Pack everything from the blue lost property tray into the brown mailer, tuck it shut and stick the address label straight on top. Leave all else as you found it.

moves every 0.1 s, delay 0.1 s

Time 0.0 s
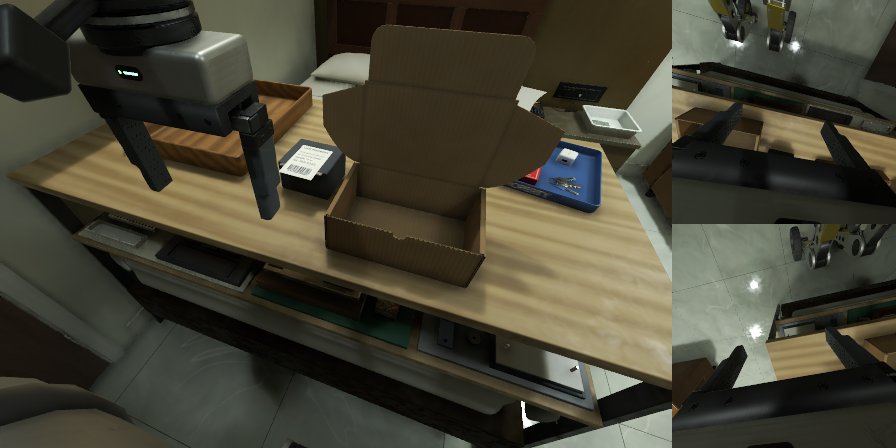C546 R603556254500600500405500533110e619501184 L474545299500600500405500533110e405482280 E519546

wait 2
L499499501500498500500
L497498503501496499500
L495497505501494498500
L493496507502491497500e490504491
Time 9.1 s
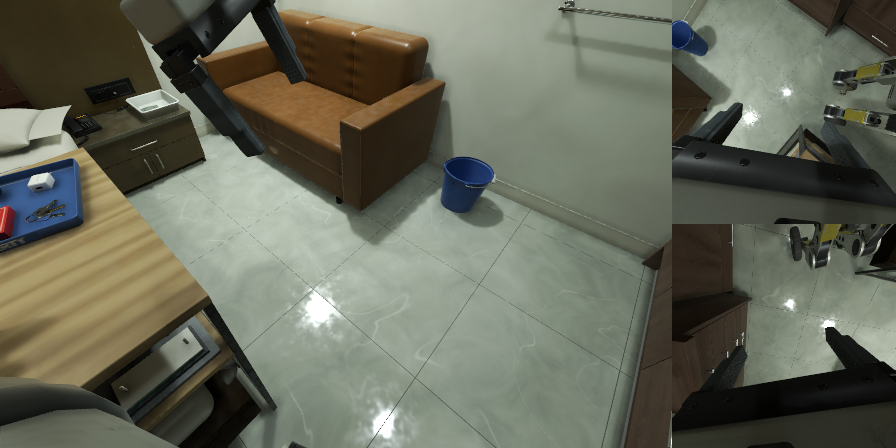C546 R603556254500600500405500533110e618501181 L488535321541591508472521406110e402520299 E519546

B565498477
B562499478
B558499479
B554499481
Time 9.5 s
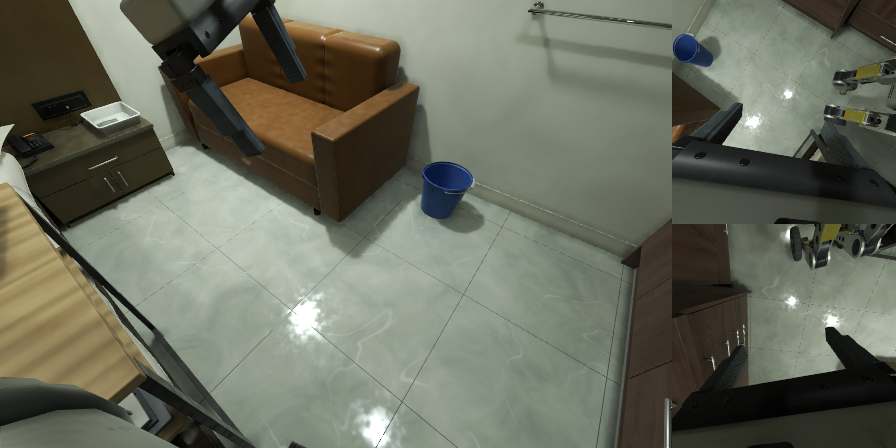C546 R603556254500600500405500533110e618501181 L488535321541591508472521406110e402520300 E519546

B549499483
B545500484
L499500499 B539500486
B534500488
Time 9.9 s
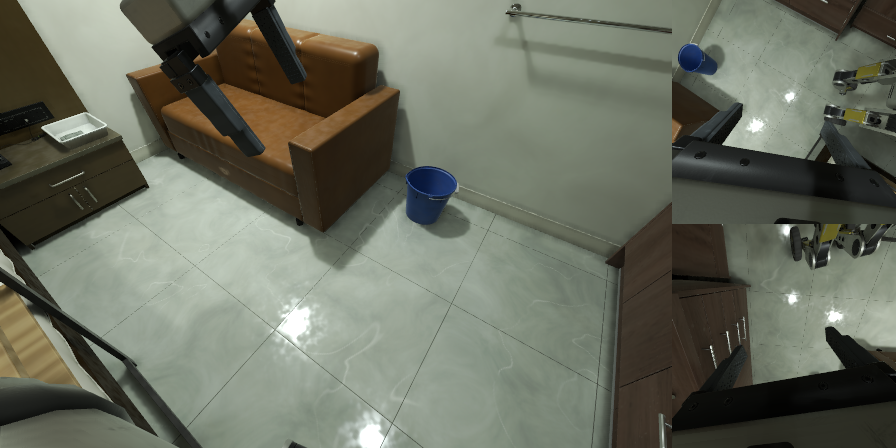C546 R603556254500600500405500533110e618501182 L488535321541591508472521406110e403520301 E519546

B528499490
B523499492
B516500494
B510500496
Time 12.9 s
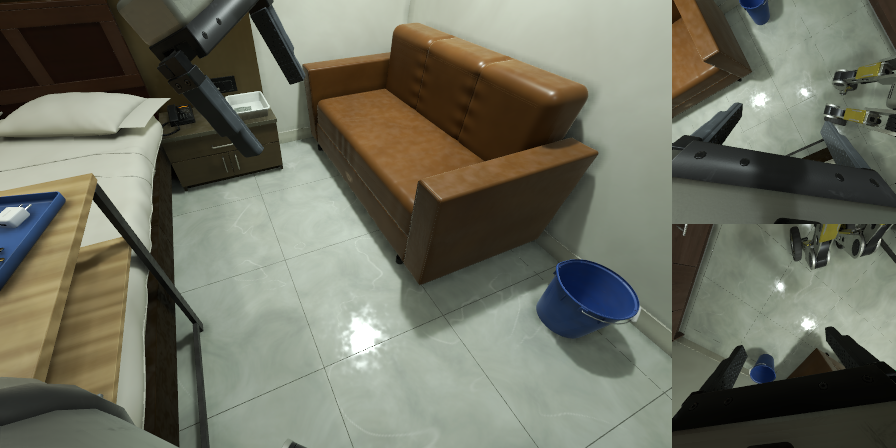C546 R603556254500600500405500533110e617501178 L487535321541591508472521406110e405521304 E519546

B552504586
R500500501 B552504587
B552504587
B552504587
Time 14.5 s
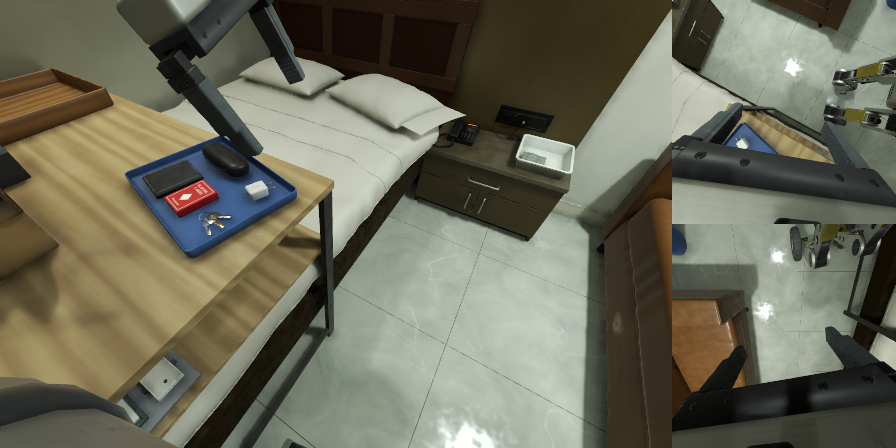C546 R603556254500600500405500533110e618501180 L487535321541591508472521406110e405521304 E519546

R500500499 B530502549
B527501543
B523500538
R500500499 B519500532
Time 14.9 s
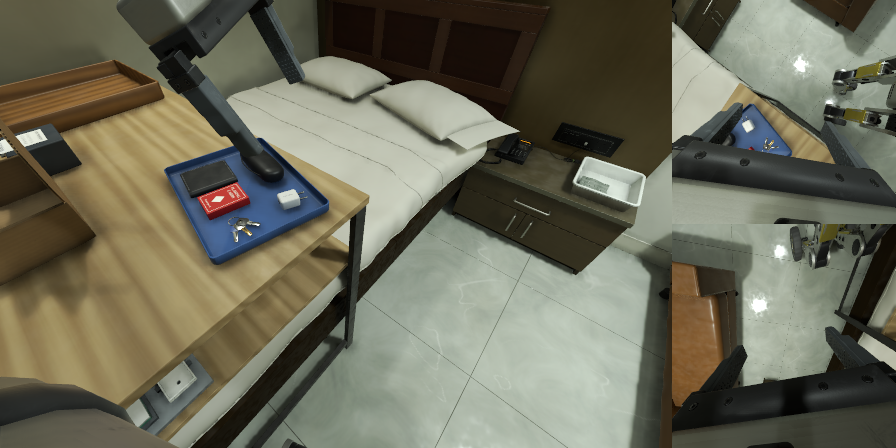C546 R603556254500600500405500533110e618501181 L487535321541591508472521406110e404521304 E519546

L501500499 B515501526
B512501520
B508500513
R500500499 B504500507
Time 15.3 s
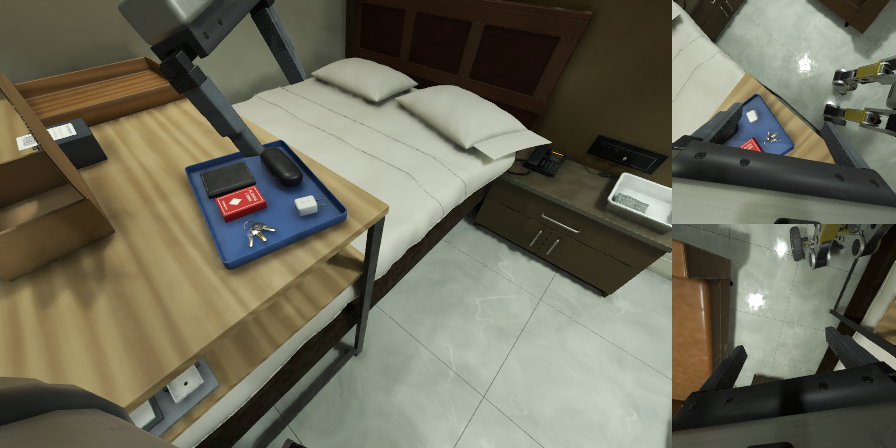C546 R603556254500600500405500533110e619501183 L488535321541591508472521406110e404521304 E519546

hold
hold
hold
R501500500
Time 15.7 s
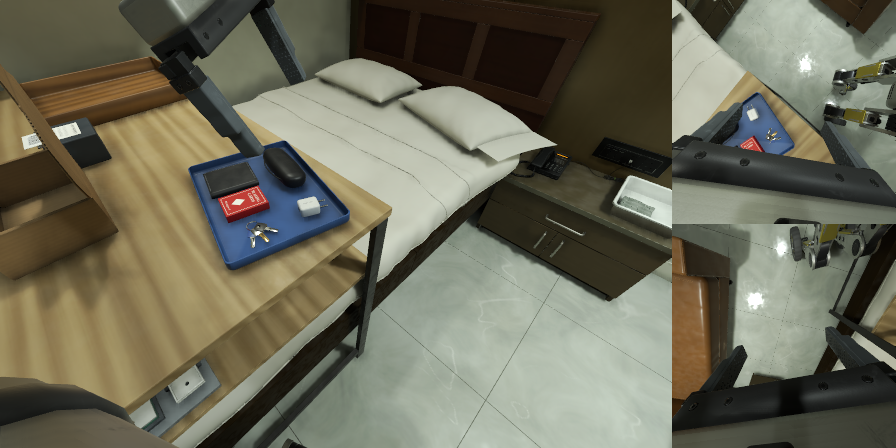C546 R603556254500600500405500533110e619501184 L488535321541591508472521406110e404521304 E519546

hold
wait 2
E508497
E532490
E565479
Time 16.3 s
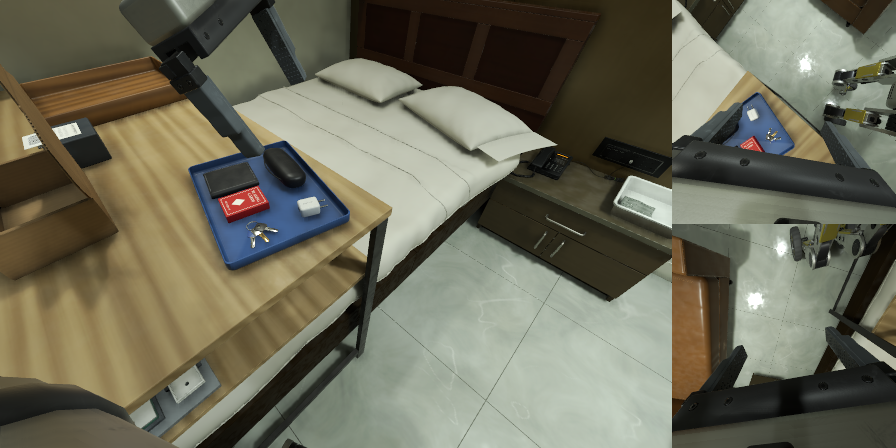C546 R604556253500600500406500533110e619501183 L488535321541591508472521406110e404521304 E519546

E596469
E613464
E611464
E589471
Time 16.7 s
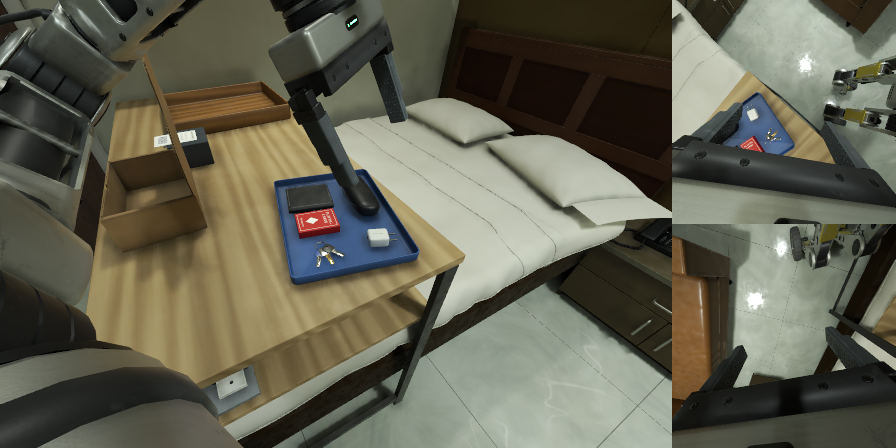C540 R607558218500600500422500562110e598504146 L520538319542591494442521421110e435523331 E538540

E555482
hold
hold
hold
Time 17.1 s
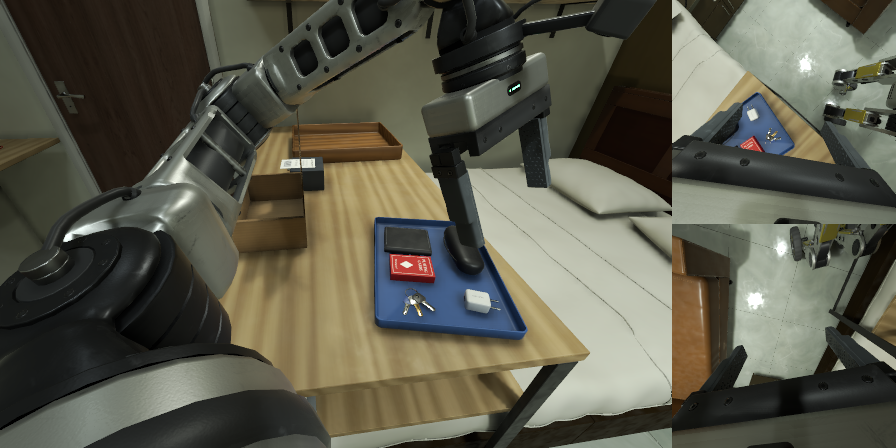C534 R600561186500600500444500583110e569506120 L547540309538591482421521442110e470526346 E556534

hold
hold
hold
L500511522500494505500
L500521543500488510500
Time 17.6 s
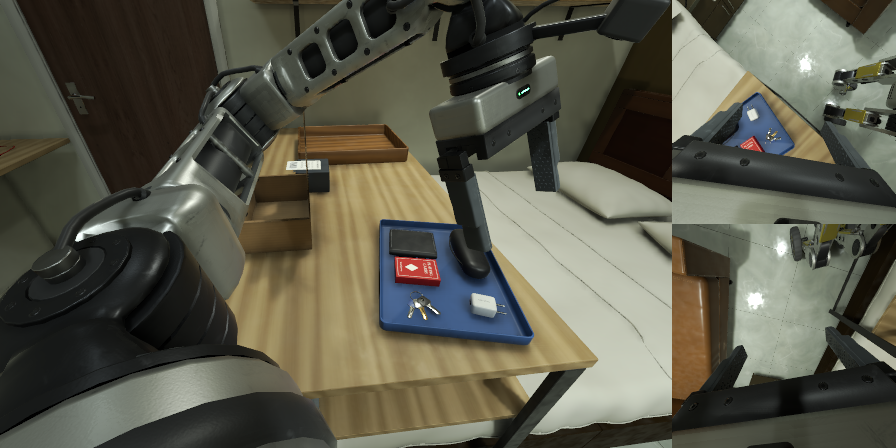C534 R599561185500600500445500584110e568506120 L548540309537591482421521442110e471526346 E557534

L500526553500485512500
L500525553501485512497
L500525552501485511500
L500525552501485510500
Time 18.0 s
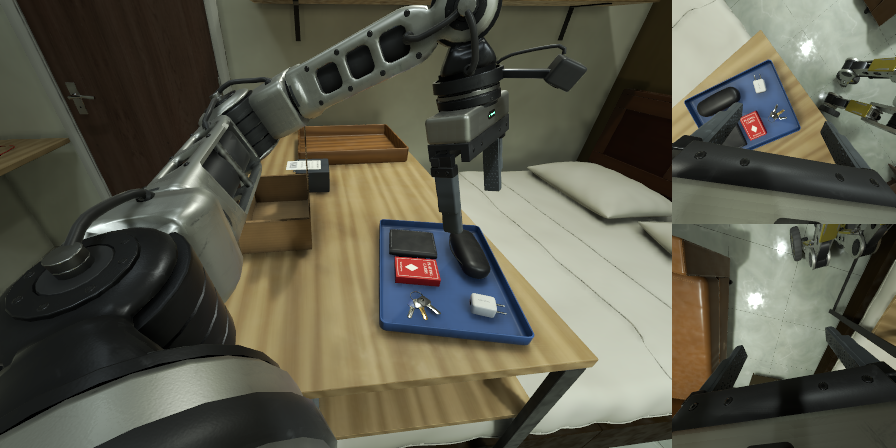C534 R599561185500600500445500584110e568506120 L548551331524596488433508427107e470529347 E557534

L500525553502485509500
L500525552502485509500
L501525552502485509500
L501524552502484508500
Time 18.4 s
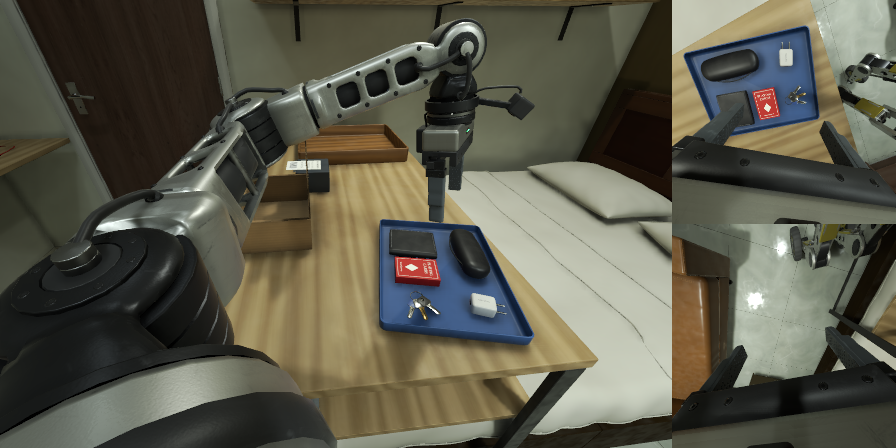C534 R599561185500600500445500584110e568506120 L548562353513599493450501414107e473531347 E557534

L501525552503484506500
L501524552503485505500e520499499
L501524552502485505500
L502524550502485504500
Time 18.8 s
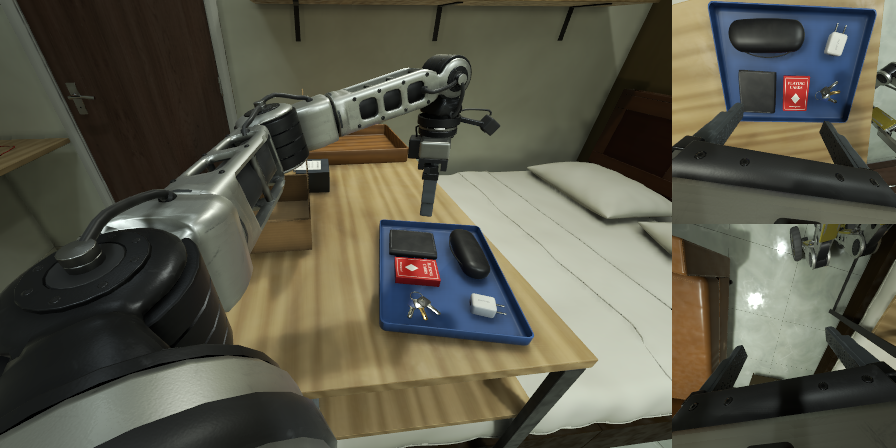C534 R599561185500600500445500584110e568507120 L548572375504600497471499404107e481533347 E557534

L502526536502488503500
L501524522502493502500
L501517511502497501500
L501509505
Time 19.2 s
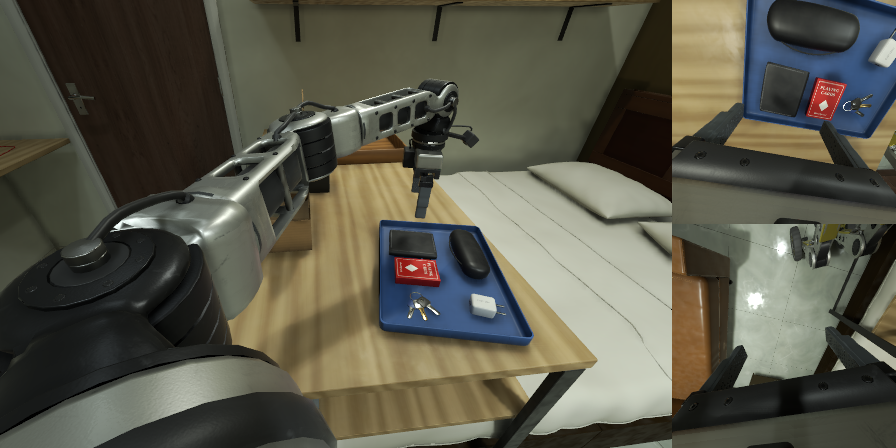C534 R599562185500600500445500584110e568506120 L548583389500600499485499401107e491534345 E557534

L501503502
hold
hold
L501514500
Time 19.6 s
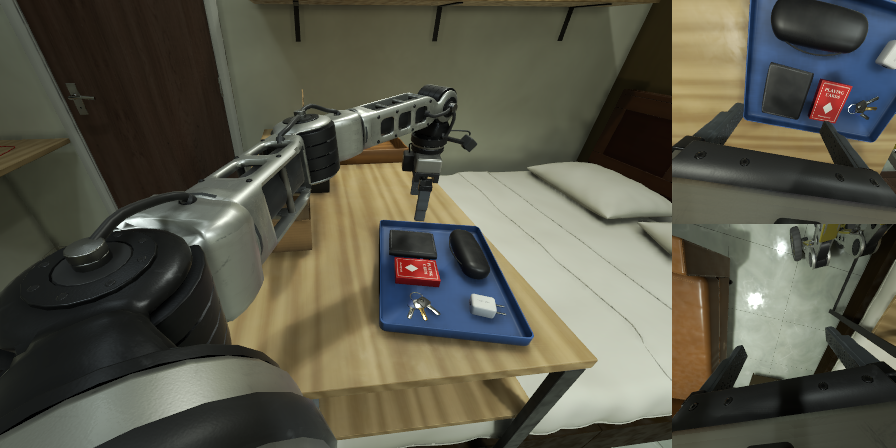C534 R599561185500600500445500584110e568506120 L549584389500600500485500401107e493535345 E557534

L502528501
L502535501
L502534501
L502534501
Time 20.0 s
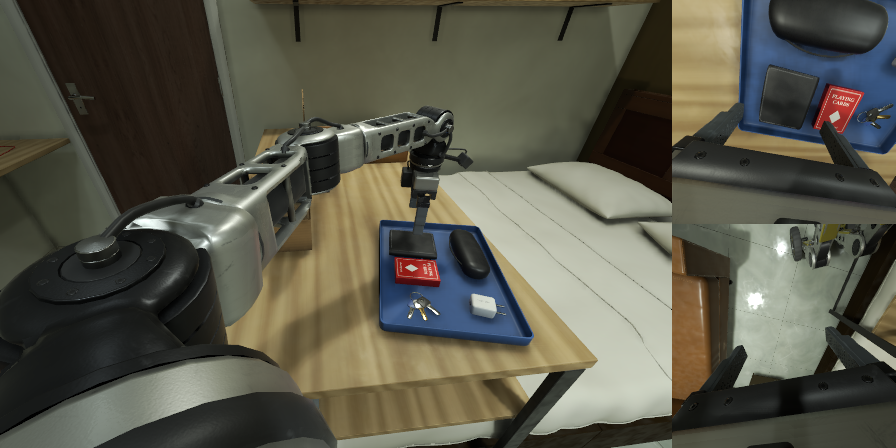C534 R599562185500600500445500584110e568506120 L549595390499600500485500401107e493539345 E557534

L502532501500501500500
L501527500
L500521500
L500517500
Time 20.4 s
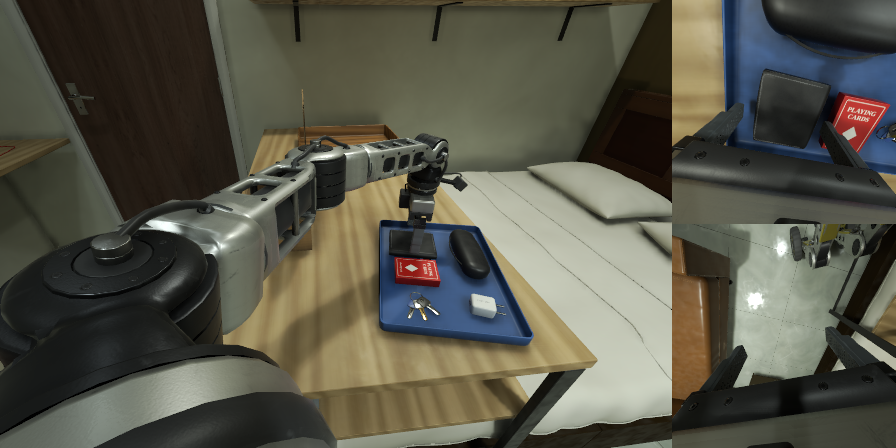C534 R599562185500600500445500584110e568506120 L550608390499600500484500401107e495545343 E557534

L500515499500500499460
L500510499500500499460
L499504499500500500470
hold
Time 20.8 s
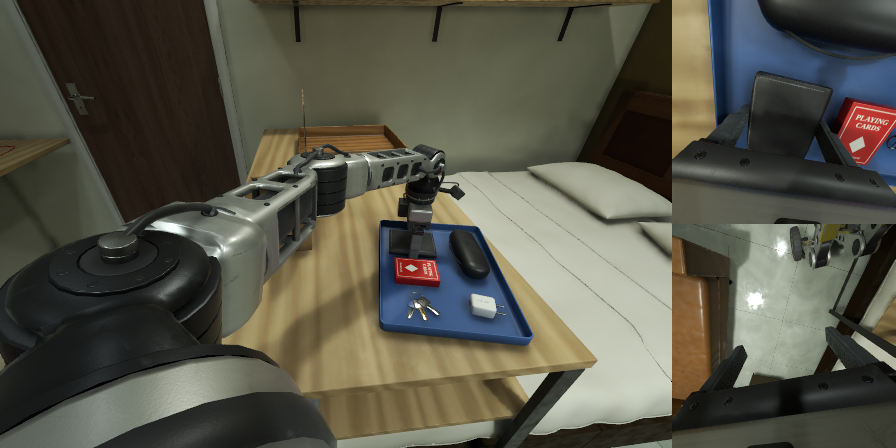C534 R599562185500600500445500584110e569506120 L550613390500600500484500401088e496548343 E557534

L499502499
L499497499
L499487499
L500466500
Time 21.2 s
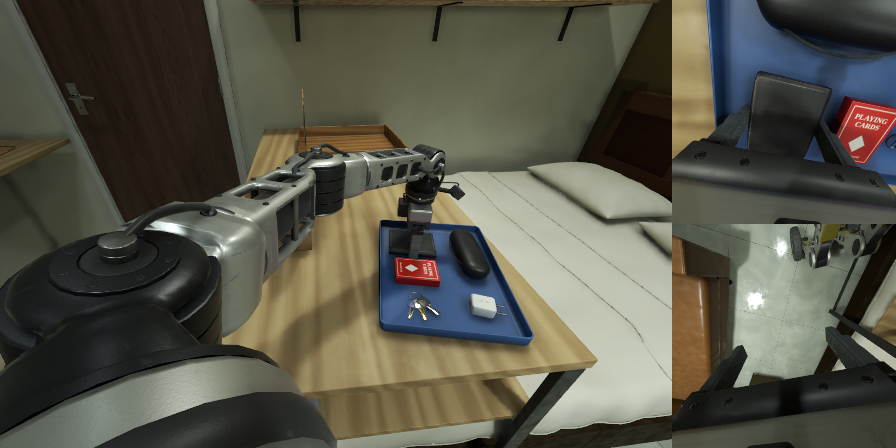C534 R599562185500600500445500584110e568506120 L550612389500600500484500401087e495547343 E557534

L500451500
L500463500
L500486499
hold
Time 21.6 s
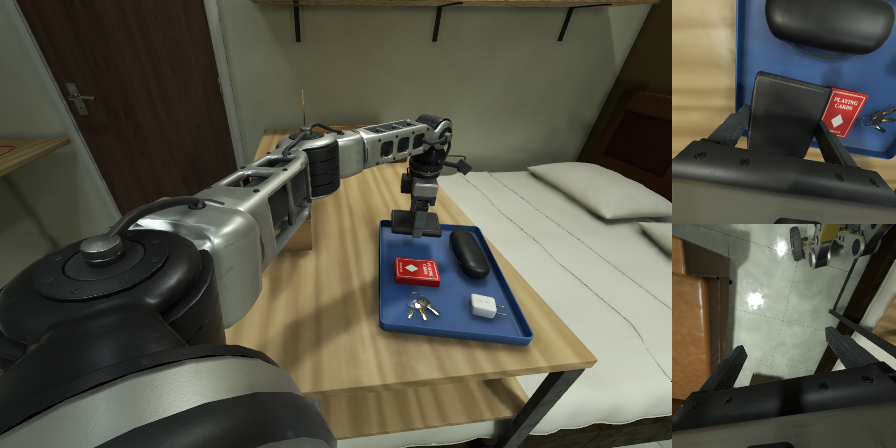C534 R599562185500600500445500584110e569506120 L550597389500600500484500401087e493541345 E557534

hold
L487495489500493500500
L474490477500487500500
L464486470500484500500
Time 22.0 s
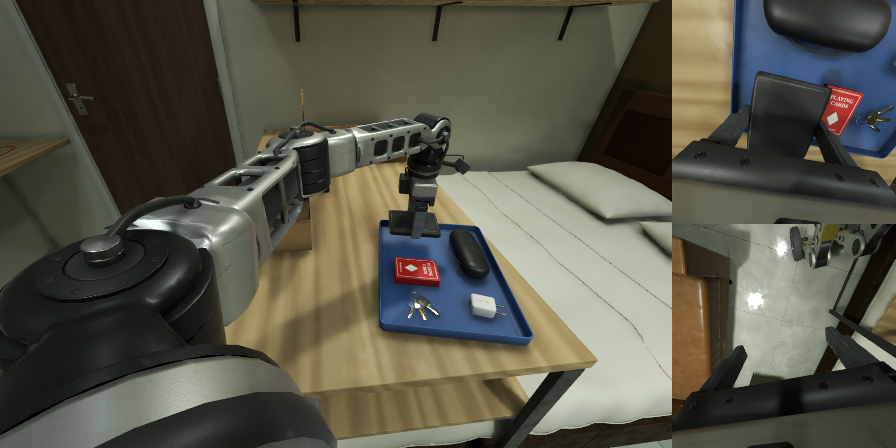C534 R599562185500600500445500584110e568506120 L546596386500600500491500400087e489541345 E557534

L460485465499481500500
L456484461499479500500
L453483460499478500500
L452485460499478500500
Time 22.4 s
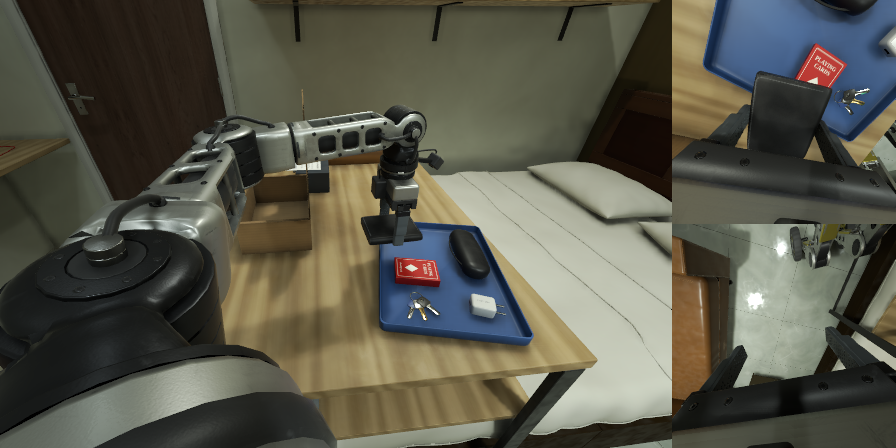C534 R599562185500600500445500584110e568506120 L529589371500600501518501402087e465539346 E557534

L451489461499478500500
L449493463499478500500
L447496467499478501500
L446499473499478501500e449495469
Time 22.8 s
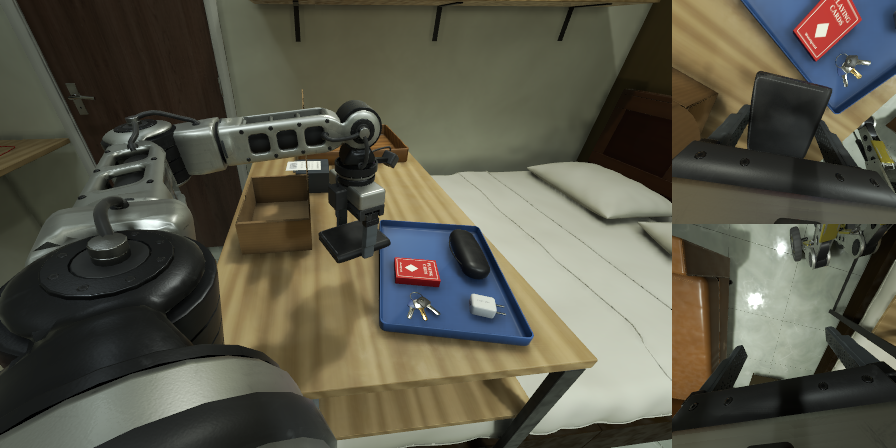C534 R599562185500600500445500584110e568506120 L508585356501600501549500413087e441536339 E557534

L445500483499478500500e452498464
L443500494499478500500
L441500507499478500500
L443500517499478501500
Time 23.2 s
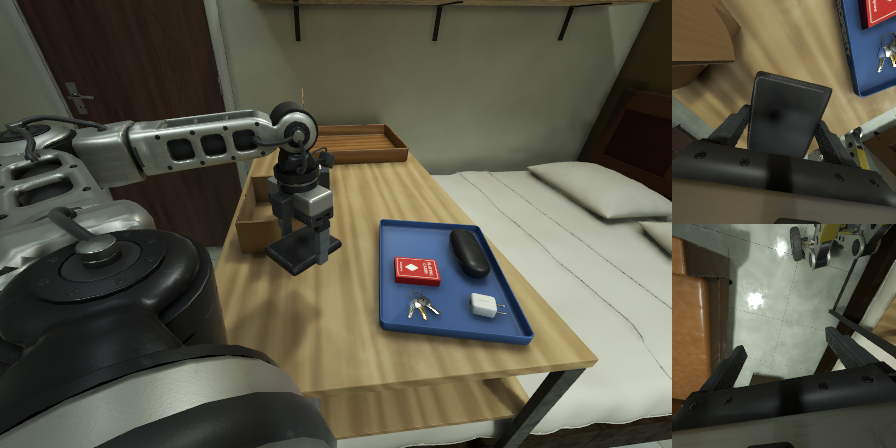C534 R599561185500600500445500584110e568506120 L485584350500600500574500433087e420534324 E557534

L449500525500478501500
L459500533500478501500e492501489
L474500544500478500500
L488500554500479500500
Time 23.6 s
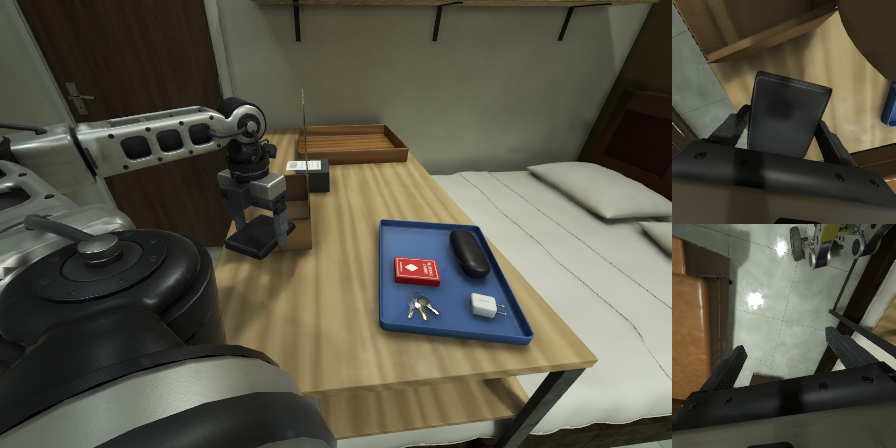C534 R599561185500600500445500584110e568506120 L465584362500600499592500460087e412532313 E557534

L497500560501479501500
L501500562501479501500
L503500562501479500500
L503505557501481500500
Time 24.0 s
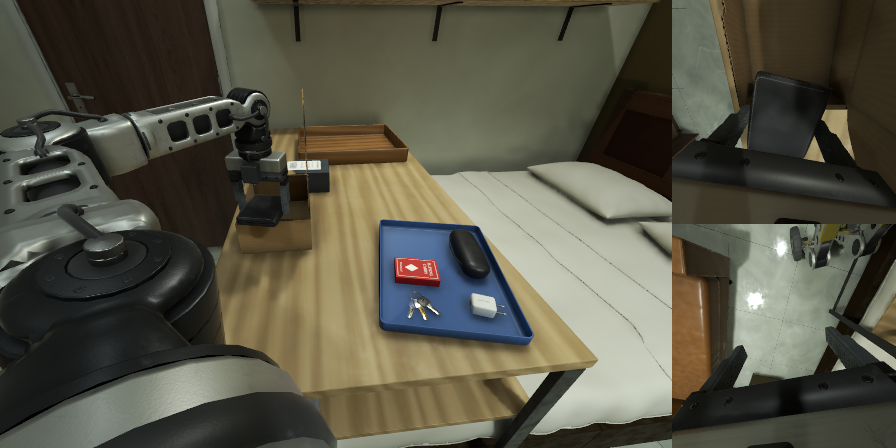C534 R599561185500600500445500584110e568506120 L463585387500600499600500490087e422533325 E557534

L503514545501485500500
L503524531501489501500
L502535516
L502542506
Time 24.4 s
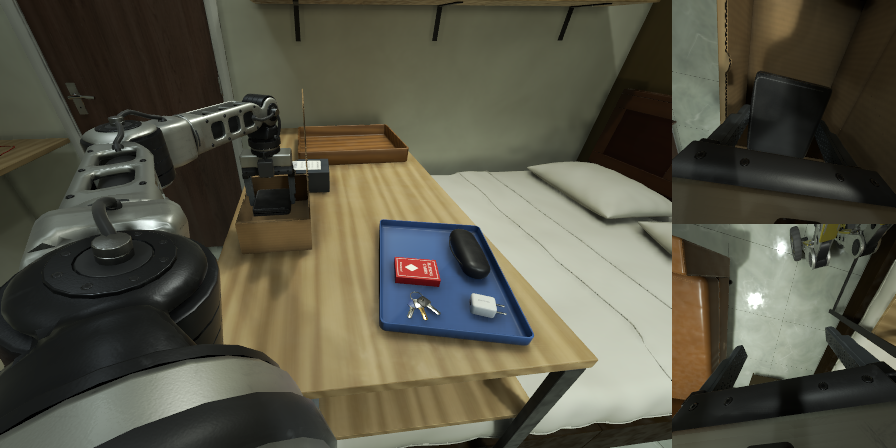C534 R599561185500600500445500584110e568506120 L464592404500600499599500511087e436535337 E557534

L501542501501500500500
L501537500
L501529500
L501520500
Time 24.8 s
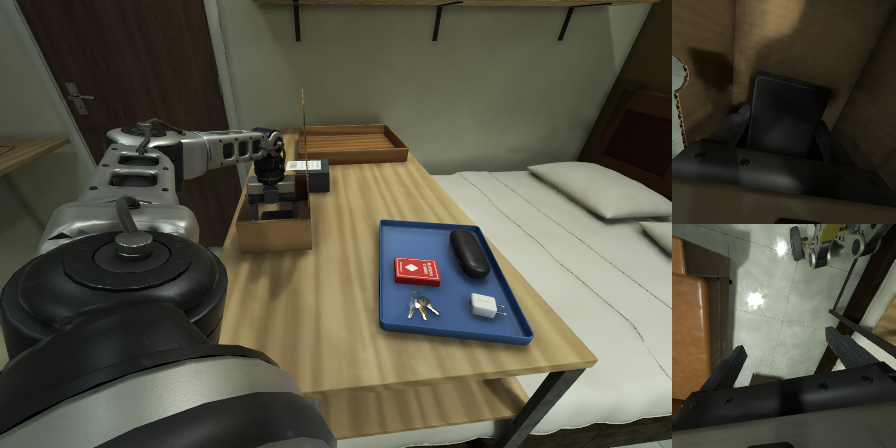C534 R599561185500600500445500584110e568506120 L464609405500600500599501511087e439538338 E557534

L500509500
L500502500
hold
hold
L500501500500500500513
